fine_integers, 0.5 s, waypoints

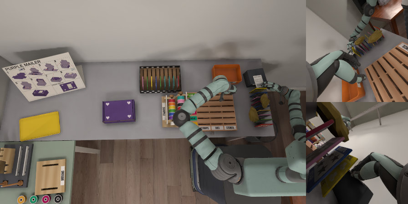R 583 -210 880, 38 76 -53, 24 47 85, 0, tips 13 34 105, 17 42 105, 3 47 106. L 484 101 1021, 0 0 -100, -15 99 0, 26, tips 13 -20 105, 18 -59 105, 4 -58 105. Base. Camera 102 562 2206, 27 0 -96, -2 -100 -1
58330,-21028,88006,5919,24968,13874,0,1273,3411,10466,1729,4238,10545,340,4681,10584,48429,10103,102114,2357,-31294,69,2640,1270,-1955,10462,1783,-5891,10514,379,-5818,10500,0,0,0

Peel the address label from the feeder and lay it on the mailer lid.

58347,-21077,88171,5938,24971,13870,0,1381,4496,10006,1704,3881,10242,346,4301,10384,48428,10069,102126,2357,-31293,59,2657,1282,-1961,10462,1801,-5972,10545,380,-5830,10505,0,-7,-1
